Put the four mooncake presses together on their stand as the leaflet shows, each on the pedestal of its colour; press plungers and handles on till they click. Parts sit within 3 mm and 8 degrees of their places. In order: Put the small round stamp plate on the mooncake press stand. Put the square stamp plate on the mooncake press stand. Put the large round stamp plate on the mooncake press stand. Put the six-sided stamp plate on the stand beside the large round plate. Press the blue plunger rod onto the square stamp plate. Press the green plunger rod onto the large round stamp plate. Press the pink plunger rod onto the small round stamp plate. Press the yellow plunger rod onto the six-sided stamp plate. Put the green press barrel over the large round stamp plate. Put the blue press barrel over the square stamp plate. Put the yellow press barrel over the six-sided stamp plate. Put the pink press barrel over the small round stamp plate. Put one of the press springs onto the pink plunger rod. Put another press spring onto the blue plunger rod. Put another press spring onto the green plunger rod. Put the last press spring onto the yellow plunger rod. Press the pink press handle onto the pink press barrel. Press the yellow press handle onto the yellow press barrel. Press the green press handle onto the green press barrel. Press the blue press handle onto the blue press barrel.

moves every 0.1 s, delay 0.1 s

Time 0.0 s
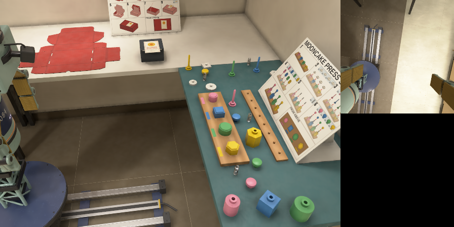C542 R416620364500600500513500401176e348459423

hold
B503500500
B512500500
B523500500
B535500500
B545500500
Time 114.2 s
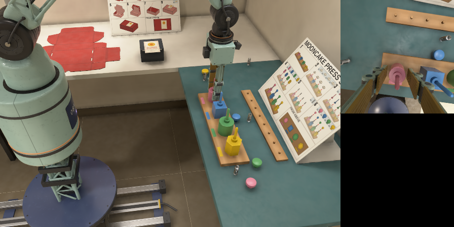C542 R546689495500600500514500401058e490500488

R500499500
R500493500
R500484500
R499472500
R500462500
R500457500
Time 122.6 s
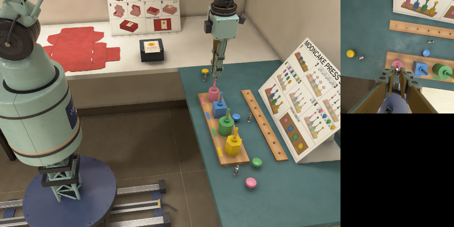C542 R545664495500600500513500401014e474485485

R500518500
R500515500
R500511500
R500508500
R500504500
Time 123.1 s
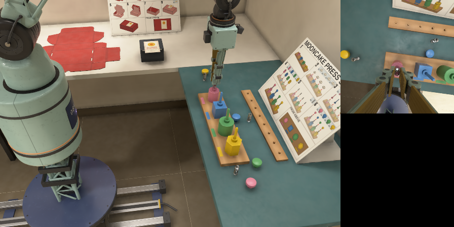C542 R546673495501600500513500401014e480490486

hold
hold
R499501500500501500515
hold
hold
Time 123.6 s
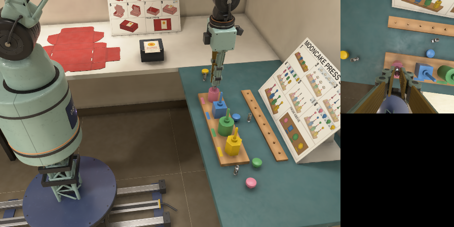C542 R545674495501600500513500401020e481491486

hold
R500499500
R500493500
R500486500
R500477501500499500500
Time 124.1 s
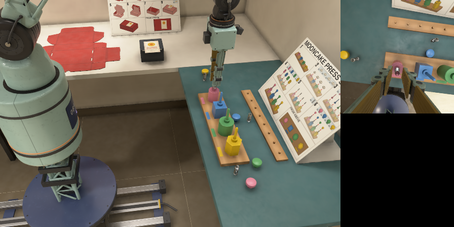C542 R545673495501600500513500401029e480490486

R500472503500498500500
R499474509500495501500
R499482515500492501508
R499494523500488501500
R497503529500485500500
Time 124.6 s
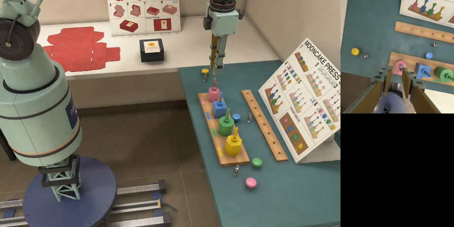C542 R545661500501600500522500402031e472484487

R497512533500483500500
R496516532500483500500
R497518531500483500500
R496519530501483500500
R497520530501483500500
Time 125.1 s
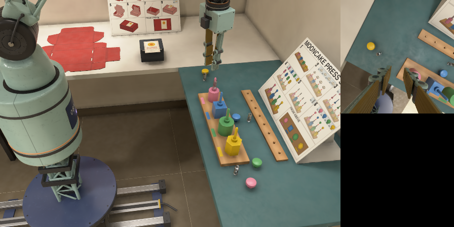C542 R543668517501600499551499414037e474487498

R497521529501483500500
R497521529501483500500
R497523528501483500500
R497524526501487500500
R497525522501491500500
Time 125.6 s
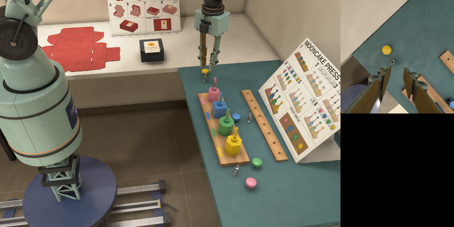C542 R541680532500600499576500435037e480495510

R499521514
R499515507
R499507502
hold
hold
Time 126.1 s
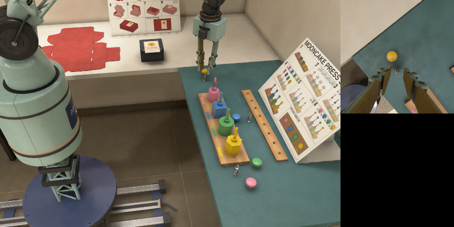C542 R540688538500600499579500439037e484502516

hold
R500507499
R500514499
R500517499
R500513500
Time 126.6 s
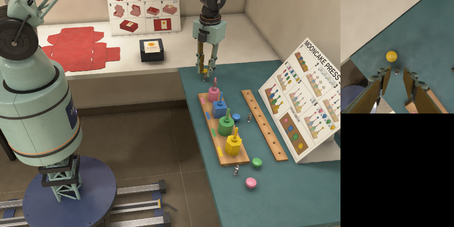C542 R540691537500600500579500439037e486504516

R501508500
hold
hold
R499499500501499499471
hold
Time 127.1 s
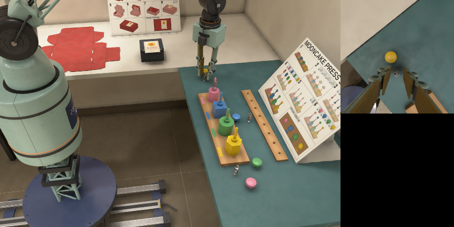C542 R541695537500600500579500439037e488507517

R500500500500500500500
hold
hold
hold
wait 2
R500493499
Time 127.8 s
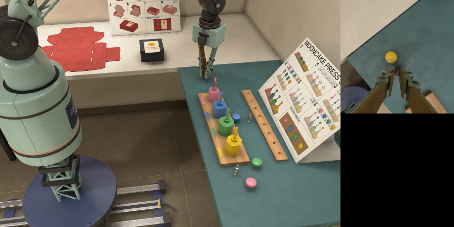C542 R540695537500600500579500439014e488506517

R502484497
R506474490
R511469481
R518468470
R522471462
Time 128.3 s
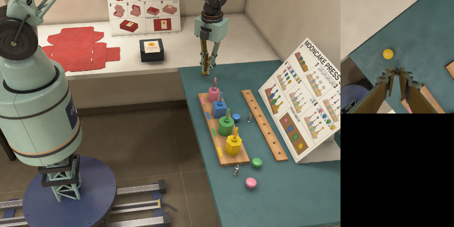C542 R543685533501600500580500439014e484500512

R523475456
R522477454
R517477453
R511477451
R503476450
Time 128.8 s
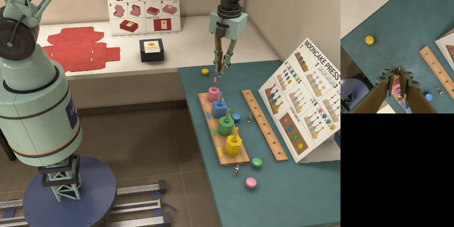C542 R554671510500600502579501439014e482494494

R497476450
R490477450
R487480451
R486486455
R488492461
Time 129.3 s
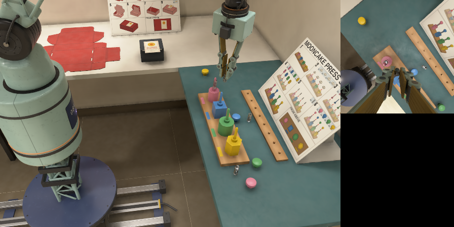C542 R552658483501600502579500439014e474484477

R491502474
R495508487
R498508496
hold
hold
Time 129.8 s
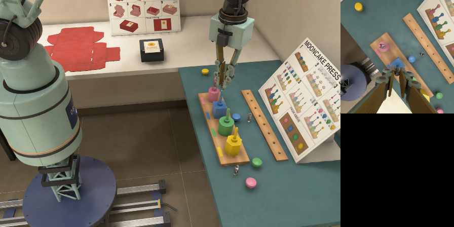C542 R549659471500600501579500439014e473483471

hold
R500505500
R501510500
R501515500
R500516500
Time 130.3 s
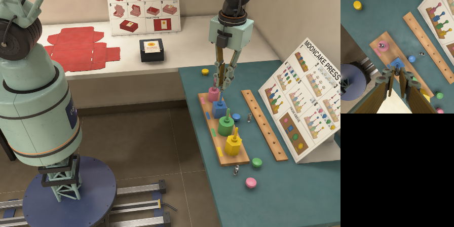C542 R548660471500600500579500439014e474484471

R500519500
R500520500
R500519500
R500516500
R499511500
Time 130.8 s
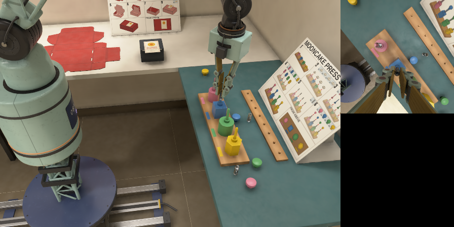C542 R549671471500600500579500439014e480490471

R499508500
R500504500
hold
hold
hold
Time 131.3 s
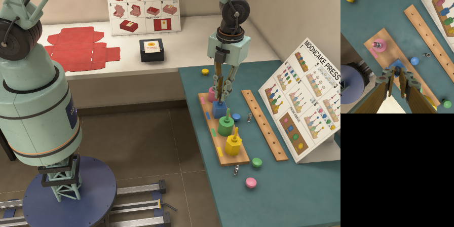C542 R549674471500600500579500439014e483492471

R500500500500500500515
R500500500500500500514
hold
hold
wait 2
R500496500
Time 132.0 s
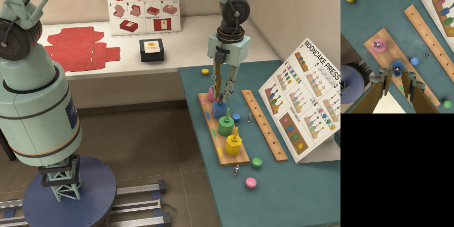C542 R549674471500600500579500439028e483492471

R500489500
R501480500
R503474500500501500500
R510476498500503500500
R520485496500505501500
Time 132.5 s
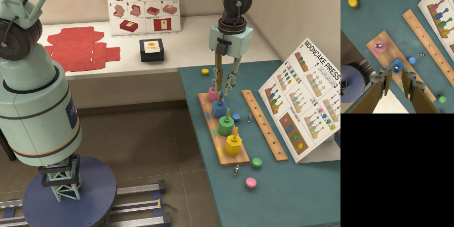C542 R550665471501600500579500438028e478487471

R531498495500507501508
R539508494500508500500
R541515493500509500500
R539520493500509500500
R533524495499509499500
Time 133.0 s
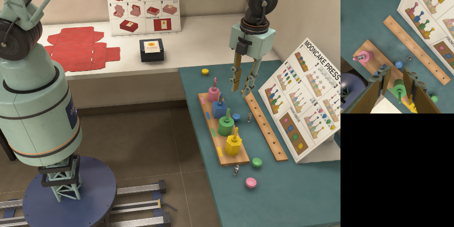C542 R568667468498600500569501428036e486495469

R526528496499508498500
R520532497500506497500
R514536498500503497500
R508533499
R504524500
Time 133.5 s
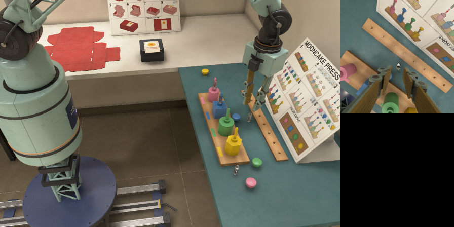C542 R579683466498600500561501421036e499510468

R501514500
hold
hold
hold
hold
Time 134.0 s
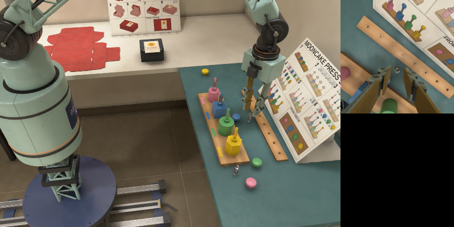C542 R580688466500600500561500421036e502514468

R500508500
R500514500500501500500
R501517500
R500514500
R500508500
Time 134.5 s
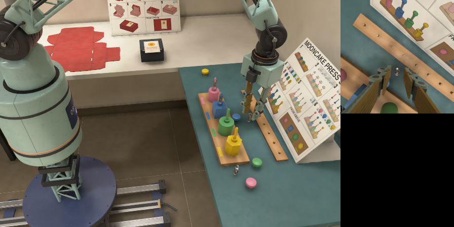C542 R580693466500600500560500420036e504517468

hold
hold
R500500500500500500472
hold
hold
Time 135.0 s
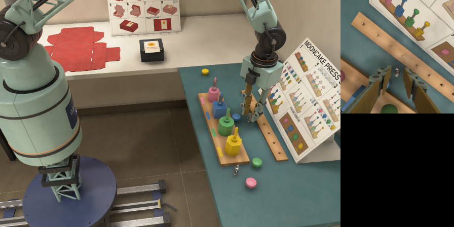C542 R580695466500600500560500420033e505518468

hold
hold
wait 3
R500493500
R498485499
R494475496
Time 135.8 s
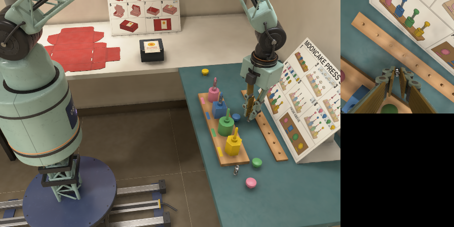C542 R580694466500600500560500420014e505518468

R489469492
R482463488
R477461484
R472462481
R470463480
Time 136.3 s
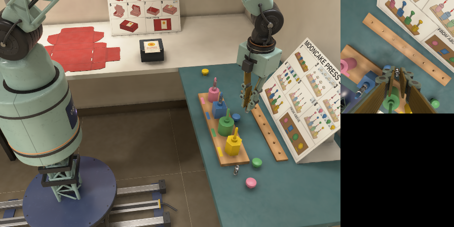C542 R572677461502600500561499420014e493503465

R469466479
R469468479
R472475481
R476482483
R484495488
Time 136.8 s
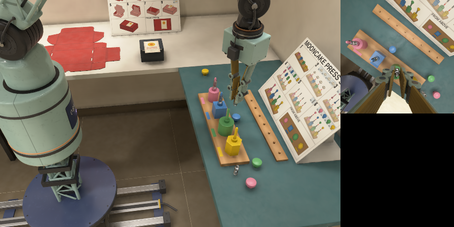C542 R557659450502600501560499420014e476487459

R491503494
R497506498
R499502499
hold
hold
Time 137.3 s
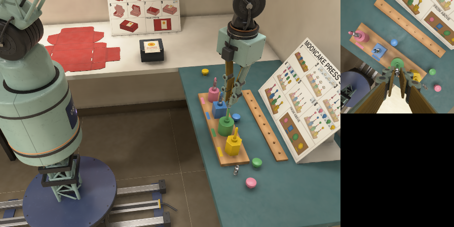C542 R552659447500600500561500420014e474485457

R500506500
R500511500
R500515500
R500515500
R500518500
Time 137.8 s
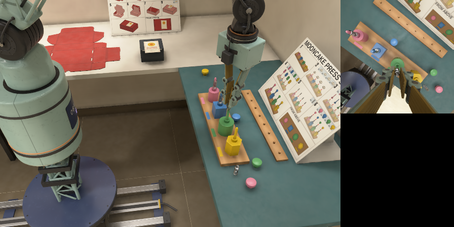C542 R552662447500600500560500420014e477487457

R500520500
R500519500
R500516500
R500512500
R501507500
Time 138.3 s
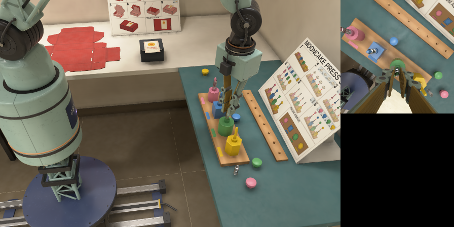C542 R552672447499600500560500420014e483493456

R500504500
hold
hold
R500501500500500500514
hold
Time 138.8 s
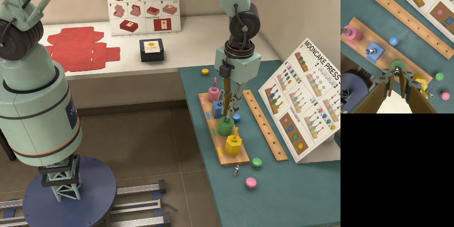C542 R552674447500600500560500420014e484494456

hold
hold
R500495500
R500488500
R499480498
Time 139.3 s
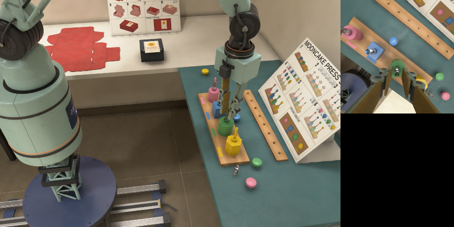C542 R552674447500600500560500420028e483493456

R498472496
R494474489
R488484479
R483498468500500501508
R480508460
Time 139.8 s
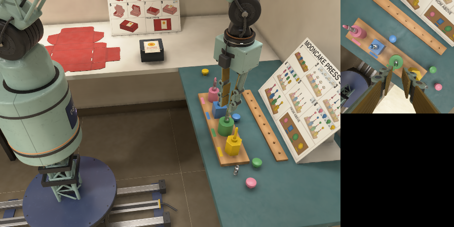C542 R550663444501600500561499420028e475486454

R483514456
R491516456
R502517458
R512517459
R520518460
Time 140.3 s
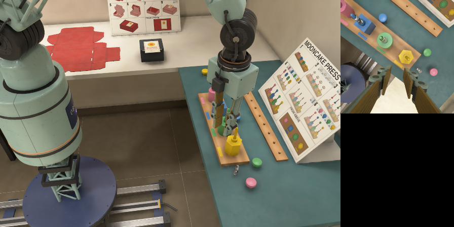C542 R543669420500600501561501420036e476490439

R523521463
R522526470
R517530479
R510528487
R505522494
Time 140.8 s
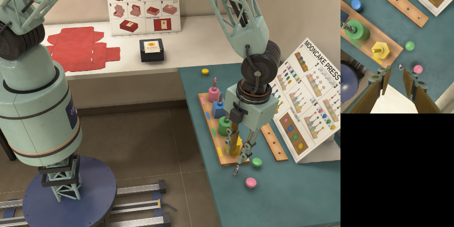C542 R554682402498600502560502420036e486504427

R501513499
R501505501
hold
hold
hold
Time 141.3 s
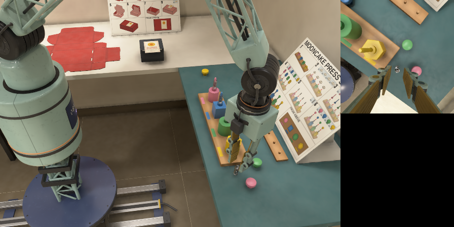C542 R555688400499600500561500420036e490508426

R500506500
R501513501500499499500
R501515501
R500512500
R500507500
